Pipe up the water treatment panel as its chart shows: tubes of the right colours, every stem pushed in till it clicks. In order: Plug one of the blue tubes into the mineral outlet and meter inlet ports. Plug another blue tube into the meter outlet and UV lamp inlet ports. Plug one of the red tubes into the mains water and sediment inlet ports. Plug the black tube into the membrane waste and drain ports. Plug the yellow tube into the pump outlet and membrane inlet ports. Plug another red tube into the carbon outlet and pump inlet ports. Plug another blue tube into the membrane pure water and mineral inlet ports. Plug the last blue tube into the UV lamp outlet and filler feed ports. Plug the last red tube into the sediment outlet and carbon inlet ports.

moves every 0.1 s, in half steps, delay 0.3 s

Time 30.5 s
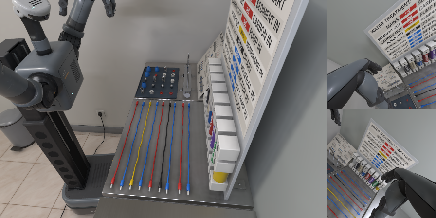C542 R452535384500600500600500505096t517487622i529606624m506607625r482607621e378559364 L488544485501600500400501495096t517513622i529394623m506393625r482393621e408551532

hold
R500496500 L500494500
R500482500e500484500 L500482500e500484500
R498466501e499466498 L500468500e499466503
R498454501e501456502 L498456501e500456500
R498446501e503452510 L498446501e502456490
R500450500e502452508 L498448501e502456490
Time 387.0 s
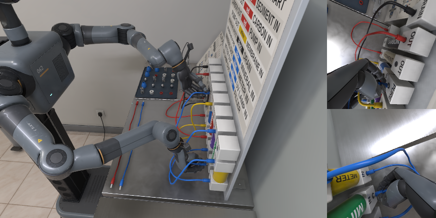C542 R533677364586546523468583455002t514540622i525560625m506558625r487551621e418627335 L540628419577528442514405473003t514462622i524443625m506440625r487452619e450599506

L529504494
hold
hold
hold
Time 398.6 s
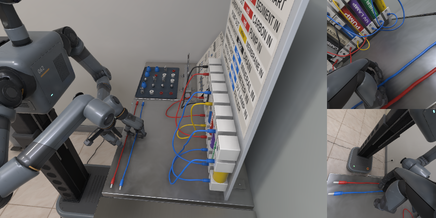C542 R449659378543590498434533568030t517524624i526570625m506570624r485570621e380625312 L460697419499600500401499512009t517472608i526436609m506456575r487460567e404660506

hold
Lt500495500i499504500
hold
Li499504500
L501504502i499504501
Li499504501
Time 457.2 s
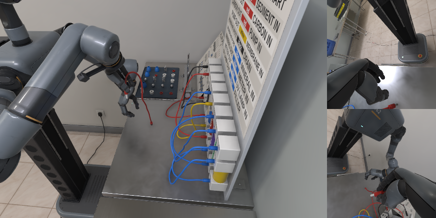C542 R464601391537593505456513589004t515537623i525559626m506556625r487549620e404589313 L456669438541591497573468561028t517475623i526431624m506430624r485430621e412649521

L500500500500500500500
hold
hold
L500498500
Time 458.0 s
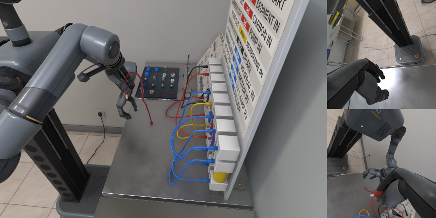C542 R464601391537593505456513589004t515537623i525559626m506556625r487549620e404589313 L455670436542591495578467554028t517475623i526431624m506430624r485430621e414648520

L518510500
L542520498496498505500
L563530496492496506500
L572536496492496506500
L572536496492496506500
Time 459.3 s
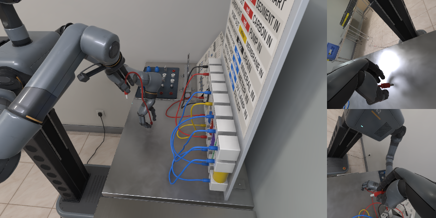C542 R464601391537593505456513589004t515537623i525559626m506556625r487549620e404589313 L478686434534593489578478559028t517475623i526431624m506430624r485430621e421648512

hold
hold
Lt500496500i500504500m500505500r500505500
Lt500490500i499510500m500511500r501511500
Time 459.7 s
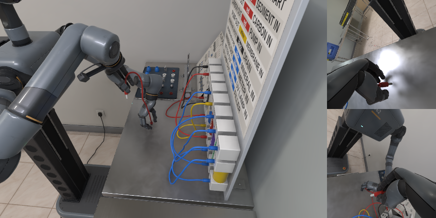C542 R464601391537593505456513589004t515537623i525559626m506556625r487549620e404589313 L479688434535593488578478559028t517475623i526431624m506430624r485430621e421648512

Lt500489500i499511500m500511500r501511500
Lt500497500i500501500m500501500r500505500
Lt501488497i500506498m500503499r500503500
Lt503477491i499512495m500506497r500503500
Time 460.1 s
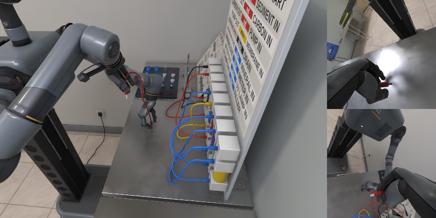C542 R464601391537593505456513589004t515537623i525559626m506556625r487549620e404589313 L479688434535593489578478559024t517473623i525433624m506433624r486433621e421648512

Lt504471487i499517493m500510496r500504500
Lt504475488i499518493
Lt504476488
Lt505476488r500501500
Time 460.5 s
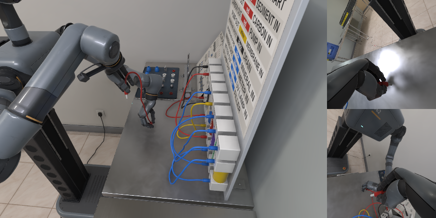C542 R464601391537593505456513589004t515537623i525559626m506556625r487549620e404589313 L479688434535593489578478559005t517462622i525439624m506441624r486442621e421648512

Lt505476489m500508497r500501500
Lt504477490
hold
Lt504480491i499517494m500507497r500501500
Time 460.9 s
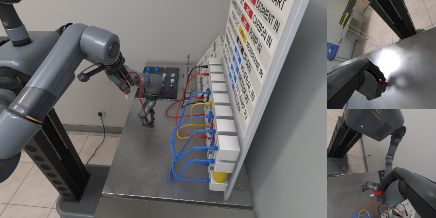C542 R464601391537593505456513589004t515537623i525559626m506556625r487549620e404589313 L479688434535593489578478559002t516459621i525439624m506442624r487445621e421648512

Lt504481492i499516495
Lt503486495i499514496m500506498r500501500
Lt503491497i499511497m500504499r500501500
Lt502491498r500501500
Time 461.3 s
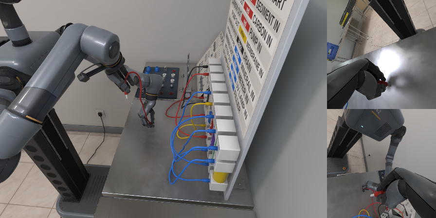C542 R464601391537593505456513589004t515537623i525559626m506556625r487549620e404589313 L479688434535593489578478559002t516459621i525439625m506442624r487446621e421648512

Lt502492497i499510497r500501500
Lt502493498i499508498r500501500
hold
Lt502494499m500502499
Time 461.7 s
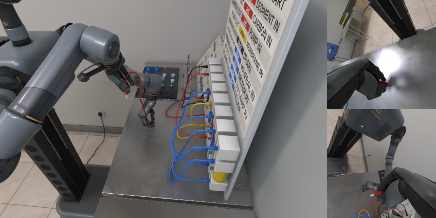C542 R464601391537593505456513589004t515537623i525559626m506556625r487549620e404589313 L479688434535593488578478559004t516461622i525439625m506443625r487447621e421648512

Lt501495499i499507498
Lt501495499
R501500502 L503498501t502490497i499509497m500503499r500501500
R502502504499498498500 L503494501t502486495i499511496m500504498
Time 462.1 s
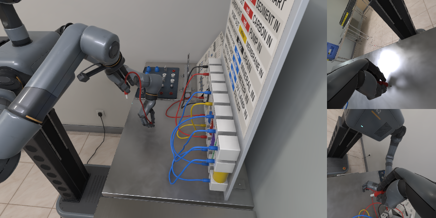C542 R464601391537593505456513589004t515537623i525559626m506556625r487549620e404589313 L479688434535593489578478559004t516462623i525440625m506444624r487448621e421648512

R506508511494490489500 L501478502
R509516522489482479500 L499458503501502497500m500504498e505496502
R514524536483476468500 L501450511505510488500
R517532545479468459500 L503456523511520478500
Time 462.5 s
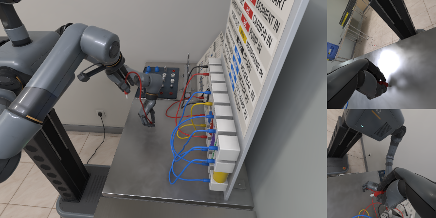C542 R464601392538593505455514588004t515537623i525559626m506556625r487549620e404589313 L479687434535593489578478559004t516462623i525440625m506444624r487448621e421648512

R519536549476464454500t504517494i499487495m500495498r500499500 L506470537515528468500
R520538548476464454500t504519493i499485494m500494497 L507486548519536459500
R520538548476464454500t504521492i499484494e522510516 L507494553522540455500e491486527
R520538548476464454500m500494497r500499499 L507496553522542455500e477476555
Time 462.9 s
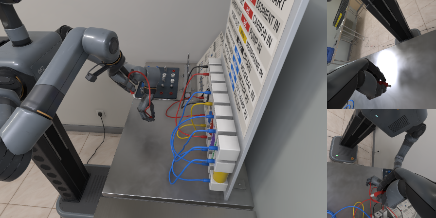C542 R468606399557582503446535576004t515537623i525559626m506555625r487549620e409591316 L480678437542590490580468552003t516462623i525440625m506444624r487449621e423645515

R522538547478464453500 L508498554522542455500t503485495i499512496m500505498
R522538547477462451500 L509500556523542454500t503483494i499513496
R522540547475462452500 L511500555522542455500
R523540544476464454500 L512498557521542453500i499514495
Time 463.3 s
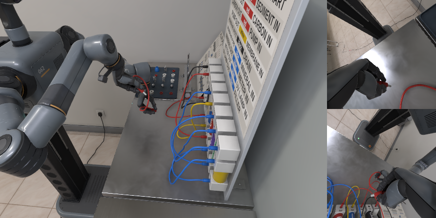C542 R474614409580559508446567551003t514537623i524558626m506555625r487548620e415594320 L482675448566573486574437521003t516462623i525440625m506444624r487449621e419641526

R528538542477466456500 L512498557521540453500m500506498r500501500
R532538540478466457500 L513498556522540455500t503481492i499515494m500506497
R547530530482472465500 L525498548519538459500
R568522514487482475500 L542498537516530465500m500506497
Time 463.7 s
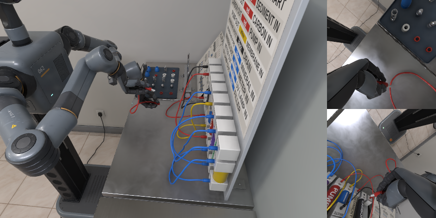C542 R480622420592531524463590523003t514537623i524558626m506555625r487547619e419599324 L486673460582550473548413488003t516461623i525440626m506444625r487449621e410632540

R590514503494490488500 L569500520511518478500
R605508493 L597502504504508491500e540514477
R612502487 L613500493501504497500e558520463
R611500487502500499500 L617500491
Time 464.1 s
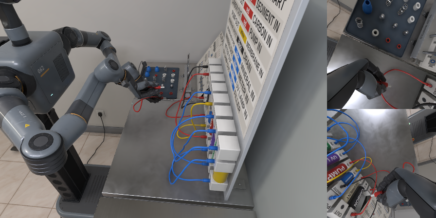C542 R490627427591512540485599505003t514537623i524558626m506555625r487547619e422604328 L491672469585528455513407465002t516461623i525440625m506444625r487450621e401624549

R597500495 L606498488
R579500504500500500500 L590500482
R560498516 L570506475
R544500524 L550510467500498500500
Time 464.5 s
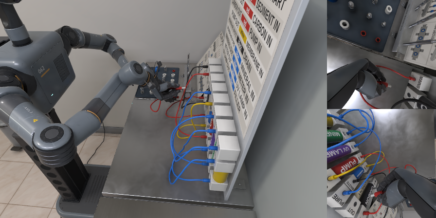C542 R514628426590510542487599504003t514537623i524558626m506555625r487547619e427603333 L515672469584526452507408462002t516461623i525440625m506444625r487450621e413627542

R536500531 L534512462
R535500532 L530512462
R528498528 L527512466
R523500522 L523510470
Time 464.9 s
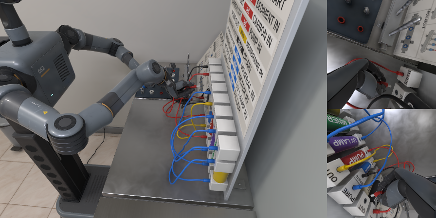C542 R528628429590510542487599503003t514537623i524558626m506555625r487547619e433602342 L531674464584526452507408462002t516461623i525440625m506444625r487450621e424629532

R515498515t504517494i499487495m500495498r500501501 L514506479
R505498506t504515495i499488496
L501500497
hold
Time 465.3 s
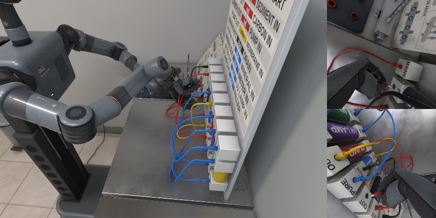C542 R534628435590510542487599504003t514537623i524558626m506555625r487547619e437602350 L537676456584526452507408462002t516461623i525440625m506444625r487450621e430631523

R500500500r500499500 Lt503485495i499513496m500505498
Lt503487496i499512496
hold
hold
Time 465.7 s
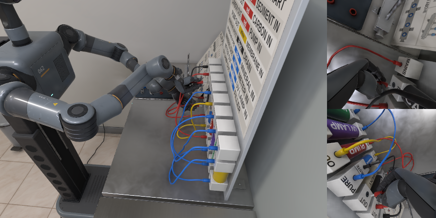C542 R535628436590510542487599504003t515537623i525559626m506555625r487549620e437601352 L538677455584526452507408462002t516461623i525440625m506444625r487450621e431631522

hold
hold
hold
hold
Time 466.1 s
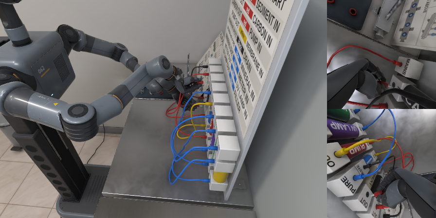C542 R535628436590510542487599504004t515537623i525559626m506555625r487548620e437601352 L538677455584526452507408462003t516462623i525440626m506444625r487450621e431631522

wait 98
R503500501501504502500 L502500499499496498500
R507500501500510504500 L506500499499492498500
R512498501501514506500 L509502500500492500500
R514500502501514506500 L511502499500492500500
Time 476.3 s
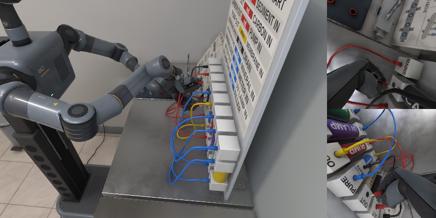C542 R535628436590510542487599504004t515537623i525559626m506555625r487548620e437601352 L538677455584526452507408462003t516462623i525440625m506444625r487450621e431631522

R514500502500508504500 L512504498500494500500
R512502501 L510502497
R506500499 L508500498
R504500498
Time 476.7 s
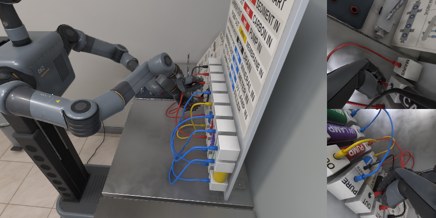C542 R537628436593513535484599505004t515537623i525559626m506555625r487548620e439601356 L539677455586525456508407463003t516462623i525440625m506444625r487450621e432632519

L502498499
R502500499
hold
hold
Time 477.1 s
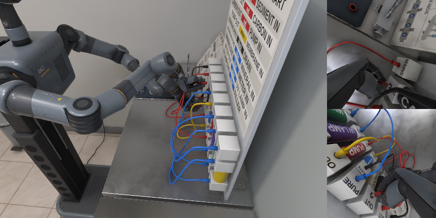C542 R540629436593515533483598506004t515537623i524559626m506555625r487548620e439600358 L541678455587525458509407463003t516462623i525440626m506444625r487450621e433632518

R505498497t505522492i499484494m500494497r500499499 L506498499t503480492i499516494m500506497
R508500498t505523491i499483493m500493496 L509498500t503478491m500507497
R511500499t505525490i499482493r500499499 L511500499t504475489i498518493m500508496
R512500498t506528488i498480492m500492496 L512500498t505473488i498520492m500509496
Rt506530486i498479491m500491495r500499500 Lt505470485i498522491m500510495
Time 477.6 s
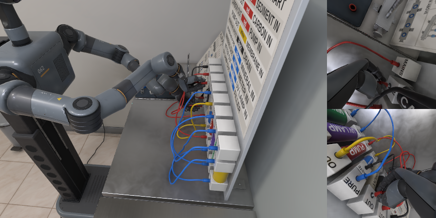C542 R540629436593515533483598506003t514537623i525559626m506555625r487547620e439600358 L542678455587525458509407463002t516461623i525440625m506445625r487450621e433632517

Rt507531485i498478490m500490495
Rt507531485i498477490
R505500502r500499500
hold
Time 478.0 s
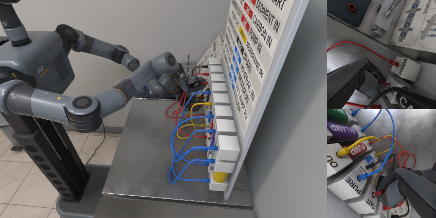C542 R541629436593515533483598506002t514538623i525559626m506555625r487546619e439600359 L543678455587525458509407463001t515460623i525440626m506444625r487450621e434632517

hold
L508500498
L512500496
L520500494
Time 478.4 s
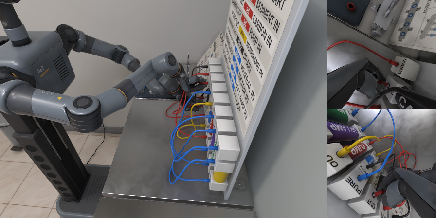C542 R541629436593515533483598506002t514538623i524558626m506555625r488546620e440600359 L543678455587525458509407463001t515460623i525440626m506444625r487450621e434632516

L526500493
L529498494
L529500494
hold
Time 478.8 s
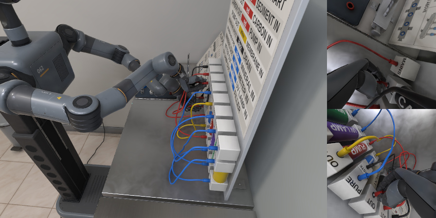C542 R541629436593514532483598506002t514538623i524559626m506555625r488545619e440600359 L544678454587526458510408463001t515460622i525440626m506444625r487450621e434632515

L521500496
hold
hold
R509502500 L519500497
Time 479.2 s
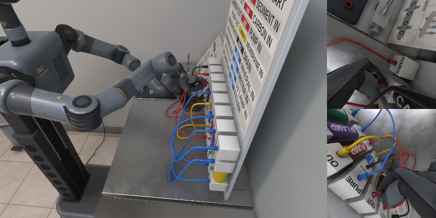C542 R541628436593514532483598506002t514538623i525559626m506555625r488545619e440600359 L545678454587526458510408463001t514459622i525440626m506444625r487450621e435631514

R513502500 L517500498
R520504499 L512500498
R528504497 L506500499
R529502496 L506500499
R529502496 L505500497
hold
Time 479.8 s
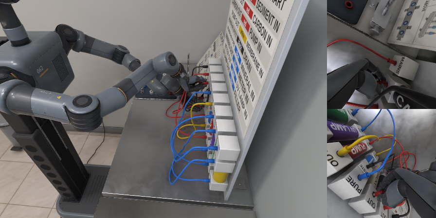C542 R542629436593515533483598506002t514539623i525559626m506555625r488545619e440600360 L545678454587526458510408463001t515459622i525439626m506444625r487450621e435631514

L505500497
hold
L504500500
hold
hold
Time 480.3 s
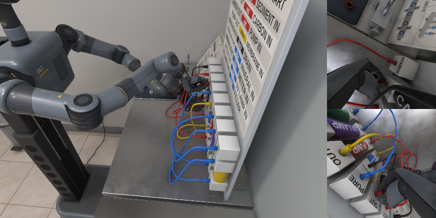C542 R543628436593515533482598506002t513539623i525559626m506555625r488545619e440600361 L545677454587525458509408463001t515459622i525439626m506444625r487450621e435631515

R517502498 L504500498
R512502498
R506500499 L497500499
R497500499 L493498499e492508506
R494500501 L491498500
R492498502
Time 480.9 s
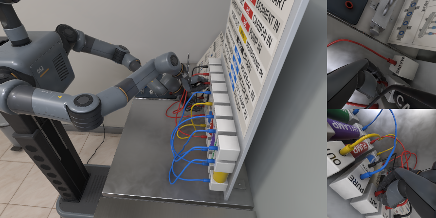C542 R543629436593515533482598506002t513539623i525559626m506555625r488545619e440600360 L545677454587525458509407463001t515459622i525439626m506443625r487450621e435631515

R492498502
R492498502
hold
hold
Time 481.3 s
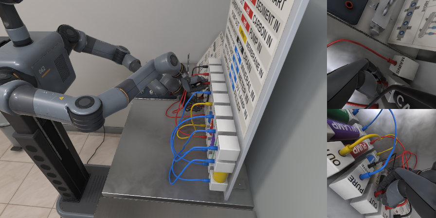C542 R543629436593515533483598506002t513539623i525559626m506555625r488545619e440600359 L545677454587525458509407463001t515459622i525439626m506444625r487450621e434632516

L496496500
hold
hold
hold
L496496500
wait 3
Rt507530486i498478491 Lt506473487i498522491
R494498501t506519492i499487494m500496497r499506501 L493498499t504484493i499515494m500504497r500495500
R496498500t504499499i500503499m500508500r498517502 L496498500t502504500i500500499m500494499r499486501
R497500499t503486501i501509499m500510500r498520502 Lt501517501i501491499m500491499r498483500
R495500498t503484501i501510499m500509499r499516500 Lt501518501m500491499r499487499
